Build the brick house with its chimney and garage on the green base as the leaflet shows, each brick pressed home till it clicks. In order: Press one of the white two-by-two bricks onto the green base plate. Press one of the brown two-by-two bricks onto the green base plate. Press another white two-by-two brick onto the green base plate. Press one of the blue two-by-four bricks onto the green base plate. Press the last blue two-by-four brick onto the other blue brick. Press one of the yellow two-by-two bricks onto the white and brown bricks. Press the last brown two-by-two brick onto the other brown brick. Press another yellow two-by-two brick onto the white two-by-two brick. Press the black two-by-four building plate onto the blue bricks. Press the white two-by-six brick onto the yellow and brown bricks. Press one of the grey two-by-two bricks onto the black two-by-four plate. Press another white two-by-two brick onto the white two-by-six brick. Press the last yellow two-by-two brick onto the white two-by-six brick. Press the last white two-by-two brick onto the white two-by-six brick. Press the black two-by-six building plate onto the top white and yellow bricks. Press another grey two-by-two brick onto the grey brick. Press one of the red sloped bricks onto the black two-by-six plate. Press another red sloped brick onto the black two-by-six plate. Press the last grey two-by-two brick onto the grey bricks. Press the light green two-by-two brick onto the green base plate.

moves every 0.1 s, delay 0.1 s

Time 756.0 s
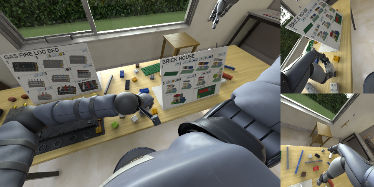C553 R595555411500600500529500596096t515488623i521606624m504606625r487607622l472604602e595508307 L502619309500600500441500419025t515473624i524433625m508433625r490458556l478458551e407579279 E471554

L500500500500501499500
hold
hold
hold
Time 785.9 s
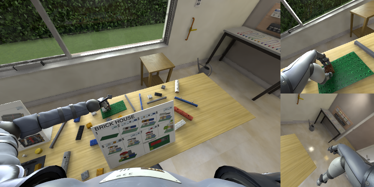C551 R669556339500600500572500569096t515488623i521606624m504606625r487607622l472604602e619509248 L432669349524597507545495411025t514474624i524434625m505434625r490457556l478458551e375591275 E500552

L501508498
L500511499t505463484i497519493
L500512500
L500511499
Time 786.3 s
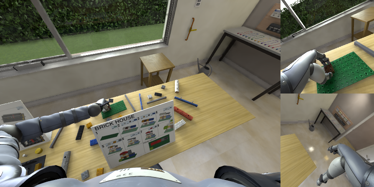C551 R669556339500600500572500569096t515488623i521606624m504606625r487607622l472604602e619509249 L432671350522597514545502411025t514474624i524434625m505434625r490457556l478458551e375594273 E500552

Lt506460482i497521492m500519491
Lt506458481i497522492m500520491
Lm500521491
Lt506457480i497523492
hold
L500509499t504467487i498517494m500516493
L500505499t501488497i500506498m500506498
L499500499t500501500i501499500m500499500
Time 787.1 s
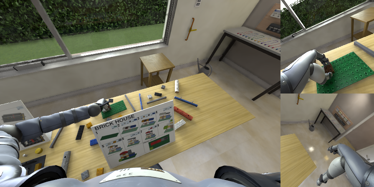C551 R669556339500600500572500569096t515488623i521606624m504606625r487607622l472604602e619509249 L432671350522597514545502411025t514474624i522434625m505434625r490457556l478458551e375594273 E500552

L500499500t500502500i501498500m500498500
L500498500t500503500i500497500m500497500
L500495500501500500500t500503500i500496500m500496500
L499492500t501511500i500489500m500489500r500502504l500502504
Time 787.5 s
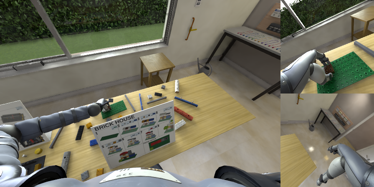C551 R669556339500600500572500569096t515488623i521606624m504606625r487607622l472604602e619509248 L432670349522597513545501411031t513477624i523431625m505431625r490457556l478458551e375594272 E500552

L497486499t501511500i500489500m501489500r500501504l500501503
L492481497499499502500t501508500r500502507l501502506
L480484492497496505500i500496500r500500504l501500503
L470492488495493508500t501500500r500500503l500500503e490486495
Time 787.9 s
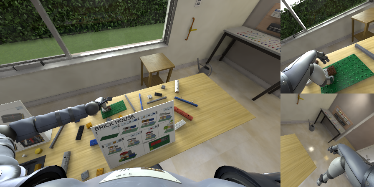C551 R669556339500600500572500569096t515488623i521606624m504606625r487607622l472604602e619509248 L430664348521597513546502411053t514488624i523420625m506420625r490459560l478460554e373591271 E500552

L464498487494492509500r500500502l500500502e491487494
L464503487494492508500e492490493
L468505488494493507500r500500502
L473505490495495507500r500500502l500500501
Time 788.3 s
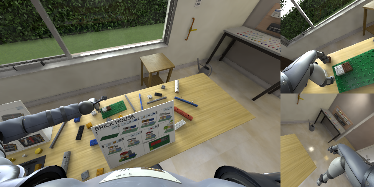C551 R669556339500600500572500569096t515488623i521606624m504606625r487607622l472604602e619509248 L416663343508599507555501417054t515488624i523419626m506419625r490459564l478460558e369586269 E500552

L481505493496496505500r500501501
L487507495497497503500r500501501
L493506498l501501501
L498505499
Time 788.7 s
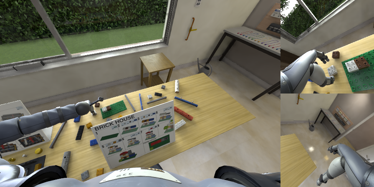C551 R669556339500600500572500569096t515488623i521606624m504606625r487607622l472604602e619509248 L406665339500600501560500420054t515488624i523419626m506419625r490460566l478460559e367584267 E500552

L500504500
hold
hold
hold
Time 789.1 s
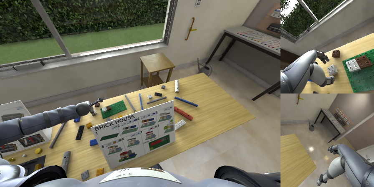C551 R669556339500600500572500569096t515488623i521606624m504606625r487607622l472604602e619509248 L406667339500600501560500420054t515488624i523419626m506419625r490460566l479461560e368585267 E500552

L500506499t500491500i501508500m500508500
L500512499t500487500i501512500m500512500
L501513500499500500500i500512500m500512500
L501510500t500490500i500513500m500512500
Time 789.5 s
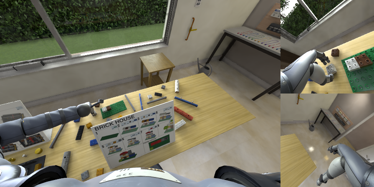C551 R669556339500600500572500569096t515488623i521606624m504606625r487607622l472604602e619509248 L406670339500600500561500420036t515479624i524427626m506428625r490460566l479461560e368586267 E500552

L500506500t500492500i500506500m500505500
Lt500496499i499504499m500503499
L500502499t502477492i498511496m500510495r500500498l500499498
Lt504461483i497520492m499518491r500500497l500500497
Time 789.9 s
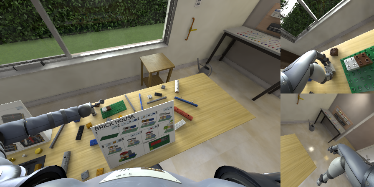C551 R669556339500600500572500569096t515488623i521606624m504606625r487607622l472604602e619509248 L406672339500600500560500420028t515476624i524433626m506433625r490460566l479461560e369588268 E500552

Lt505457479i497522491m499520490l501500497
Lt505457479i497524491m499522490r500500497l501500497
Lt506457479r500500497
Ll500500498
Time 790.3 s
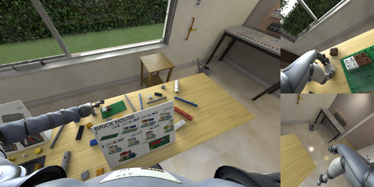C551 R669556339500600500572500569096t515488623i521606624m504606625r487607622l472604602e619509248 L406672339500600500560500420025t515474624i524434625m506434624r491460562l479461556e369588268 E500552

L499500500r500500497l500500498
L499497500
L500491500t505458480r500500497l500499498
L501482500
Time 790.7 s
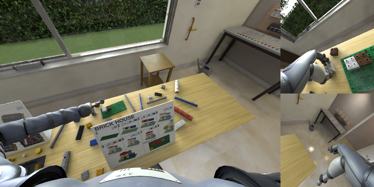C551 R669556339500600500572500569096t515488623i521606624m504606625r487607622l472604602e619509248 L406670339500600500561500420025t515474624i524434625m506434625r491460559l479460553e369587267 E500552

L504476501t505459481i497523492m499521491r499499498l500499498
L514477506500502500500
L526481511500505501500e507500516
L537489516500506500500t505461482i496522492m499520491r500498499l500499499e515507523
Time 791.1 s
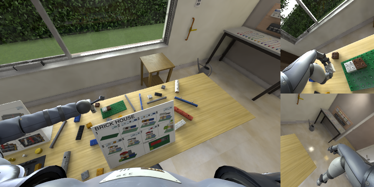C551 R669556339500600500572500569096t515488623i521606624m504606625r487607622l472604602e619509248 L410662341500600500559500419025t515474624i525434626m506433625r490460557l479459552e368585268 E500552

L543496518500507500500t505462483i495521492e520513525
L543501517500507500500t505463484m499519492e523515525
L539502516500507500500t505464485i496520493r500499499e523513523
L533502514500506500500t504464484e521510520
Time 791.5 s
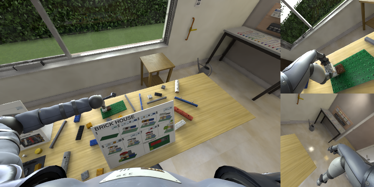C551 R669556339500600500572500569096t515488623i521606624m504606625r487607622l472604602e619509248 L428660348500600500550500413025t516474624i523433626m506434625r490458556l478459551e376590278 E500552

L528503511501505500500
L520504508501503500500
L513505505500502500500
L507505503
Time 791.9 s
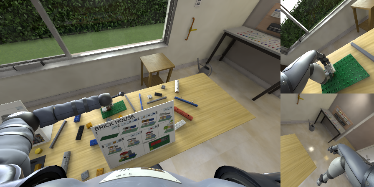C551 R669556339500600500572500569096t515488623i521606624m504606625r487607622l472604602e619509248 L439662352499600500544501410025t516474624i523433626m506434625r490457556l478459551e384594285 E500552

L502505501
hold
L499502500
hold
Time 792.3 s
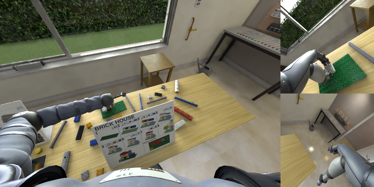C551 R669556339500600500572500569096t515488623i521606624m504606625r487607622l472604602e619509248 L440664353499600500544500410025t516474624i523433626m506434625r490457556l478459551e386595286 E500552

hold
hold
L500506502497503498500
L499512504493505496500
L497512504491503495500
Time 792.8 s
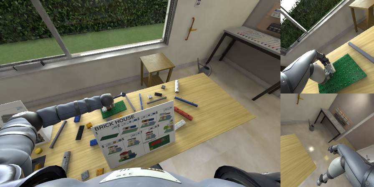C551 R669556339500600500572500569096t515488623i521606624m504606625r487607622l472604602e619509248 L440666353501600497541497409025t516474624i523433626m506434625r490457556l478459551e386595286 E500552

L498509503492501496500
L499506501496500497500
L499504500499500499500t502463484
L499502497
